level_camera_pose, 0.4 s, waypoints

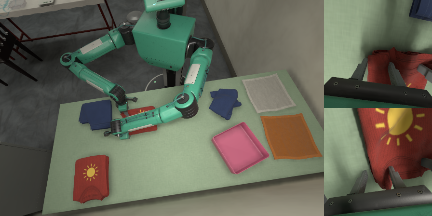R -304 921 391, 1 99 -13, 14 -13 -98, 53. L -281 922 243, -2 99 14, -12 -14 98, 52. Base. Camera 947, -6 91 40, 100 6 0
R424730348501599487514487402053 L430730311498599514488486598052 B500500500

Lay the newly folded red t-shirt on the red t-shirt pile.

R424732347 L430732311
